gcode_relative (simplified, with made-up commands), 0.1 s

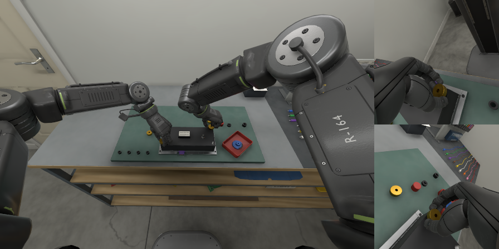R 534 -101 91, 1 0 -100, 20 -98 0, 20, tips 15 24 104, 20 53 106, 6 59 106, -9 36 47, -18 35 43. L 457 100 91, 1 0 -100, 61 79 1, 22, tips 12 -22 104, 20 -56 106, 5 -58 105, -8 -36 47, -18 -35 43. Base. Head 0 49. Camera 136 0 558, 66 0 -75, 0 -100 0

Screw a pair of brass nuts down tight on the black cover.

T1 G91 G1 X-1.6 Y0.1 Z0.2 A0.3 B0.1 C9.8 S22.7
T1 M100 (thumb) -0.1 -2.2 0.1
T1 M100 (index) 0.0 1.6 0.3
T1 M100 (middle) 0.6 1.6 0.0
T2 G91 G1 X-0.4 Y0.5 Z0.9 A0.1 B0.0 C10.7 S27.2
T2 M100 (thumb) 0.0 1.1 0.0
T2 M100 (index) 0.2 -2.2 0.1
T2 M100 (middle) 0.0 -2.3 0.0
